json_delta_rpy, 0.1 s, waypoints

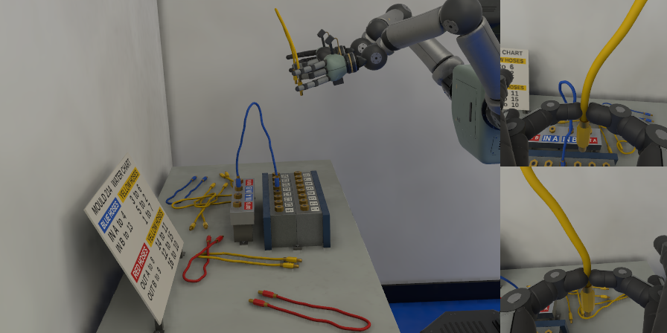R 661 -163 442, 98 0 -19, 0 -100 0, 0, tips 0 -5 130, 23 77 145, 0 13 129, -23 77 145. L 661 63 444, 98 -1 -19, -1 -100 0, 2, tips 0 11 129, 23 -78 145, 0 -8 131, -23 -78 145. Base. Camera 766 1856 726, 3 -95 -30, -100 -1 -5

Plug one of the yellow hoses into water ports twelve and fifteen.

{"right": {"position": {"x": 10.9, "y": 25.7, "z": -62.0}, "rotation": {"roll": 0.0, "pitch": 0.3, "yaw": 0.1}, "thumb": {"thumb_x": 0.0, "thumb_y": 10.0, "thumb_z": -7.9}, "index": {"index_x": 0.0, "index_y": 0.1, "index_z": -0.1}, "middle": {"middle_x": 0.0, "middle_y": -12.6, "middle_z": -6.0}, "ring": {"ring_x": 0.0, "ring_y": -0.9, "ring_z": 0.1}}, "left": {"position": {"x": 19.0, "y": 28.3, "z": -61.3}, "rotation": {"roll": -0.3, "pitch": 0.3, "yaw": 0.5}, "grip": 0.00, "thumb": {"thumb_x": 0.0, "thumb_y": -9.0, "thumb_z": -5.5}, "index": {"index_x": 0.0, "index_y": 0.7, "index_z": 0.0}, "middle": {"middle_x": 0.0, "middle_y": 14.3, "middle_z": -8.7}, "ring": {"ring_x": 0.0, "ring_y": 0.8, "ring_z": -0.1}}, "base": {"forward": 0.0, "left": -0.2, "turn_left": 0.0}}
